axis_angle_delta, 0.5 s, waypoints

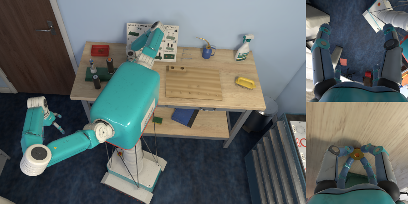R 257 -522 20, 0 1 -100, 0 100 1, 26, tips 0 -20 123, 20 0 123, 0 20 123, -20 0 123. L 291 307 391, 0 1 -100, 1 -100 -1, 126, tips 0 73 123, 73 0 123, 0 -73 123, -73 0 123. Base. Camera -418 675 1552, 21 -53 -83, -91 -40 3

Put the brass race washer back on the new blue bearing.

right position: 3.0 2.0 14.0; gripper: 1.2; thumb: 0.0 0.2 0.0; index: -0.1 0.0 -0.1; middle: 0.0 -0.2 -0.1; ring: 0.2 0.0 -0.1
left position: 0.0 0.0 0.0
base: 0.0 0.0 0.0
